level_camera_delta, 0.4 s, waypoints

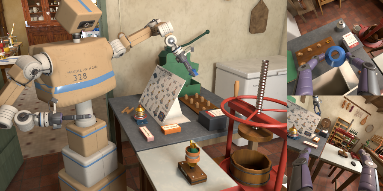R -251 430 904, 95 9 29, 30 -41 -86, 126, tips 0 -74 146, 0 74 147. L 282 395 1386, 57 82 -8, -13 0 -99, 51, tips 0 35 146, 0 -33 146. Base. Camera 1492, -1 36 93, 100 3 0

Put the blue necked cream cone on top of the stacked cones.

R499500499500500500500i500500500 L477463472501502500485t500486497i500520495 B500500500
